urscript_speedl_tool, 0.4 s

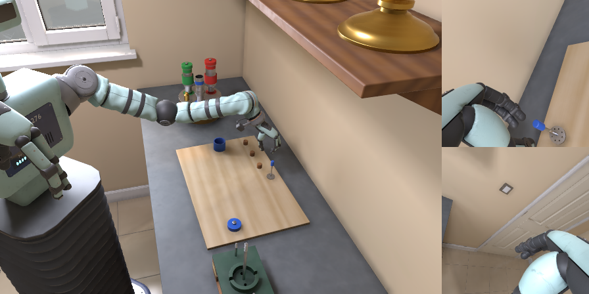R -236 288 311, 0 100 0, 91 0 -42, 81, tips 13 -10 103, 18 89 104, 3 90 105. L 171 777 974, -1 100 0, -97 -1 24, 22, tips 13 -22 105, 20 -57 106, 5 -57 105. Base. Camera 920, 0 62 79, 100 0 0

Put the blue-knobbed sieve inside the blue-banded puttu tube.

speedl(in_tool([0.000, -0.001, 0.000, 0.00, 0.00, 0.00]), a=5) # right
rq_move(0) # right
set_thumb([0.000, 0.000, 0.000]) # right
set_index([0.000, 0.000, 0.000]) # right
set_middle([0.000, 0.000, 0.000]) # right
speedl(in_tool([0.010, -0.046, 0.027, 0.02, 0.00, 0.02]), a=5) # left
rq_move(184) # left
set_thumb([0.000, 0.000, 0.000]) # left
set_index([0.000, 0.000, 0.000]) # left
set_middle([0.000, 0.000, 0.000]) # left
set_base([0.000, 0.000, 0.000])
